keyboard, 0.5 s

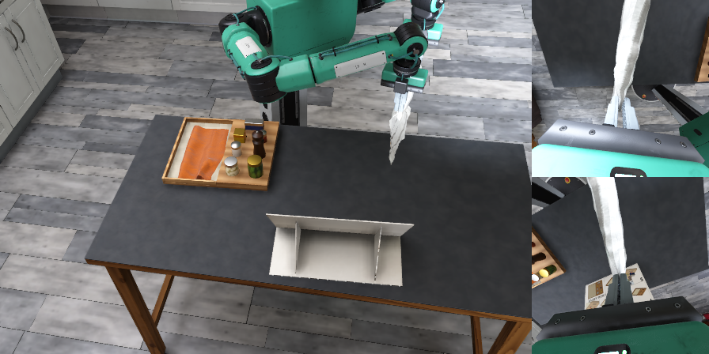R 312 957 1122, 0 100 -1, 92 0 -40, 2. L 399 959 1333, 0 100 0, -92 0 39, 9. Base. Camera 1363, -4 74 67, 100 6 0

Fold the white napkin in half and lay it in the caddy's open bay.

R> a1 x1 L> a1 x4 B -117 -91 -9.3
